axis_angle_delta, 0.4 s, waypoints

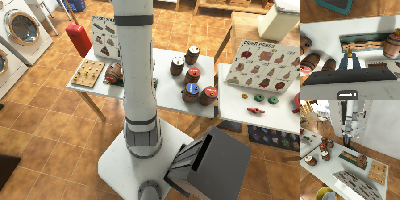R 288 -321 217, 8 -19 -98, 92 38 0, 14. Base. Head -55 61. Camera -39 96 833, 28 -40 -87, -82 -57 0

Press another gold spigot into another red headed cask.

position: -15.2 -7.1 0.2; rotation: -0.38 0.91 -0.18 0.4; gripper: 0.0
base: 0.0 0.0 0.0
